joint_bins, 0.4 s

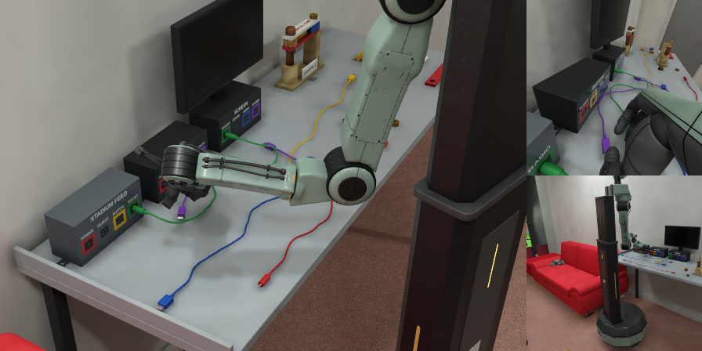R joints -49 6 97 -45 -103 122, 498 225 73, 41 10 -91, 25 -97 1, 12, tips 22 35 129, 23 79 131, 8 52 89, -13 48 80. Torso joints 720. Base. Camera -642 1056 1073, 60 -58 -56, -70 -72 0

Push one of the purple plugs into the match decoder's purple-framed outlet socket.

140 114 133 134 139 122 27 128 128 128 128 128 128 128 128 128 128 128 128 128 128 128 128
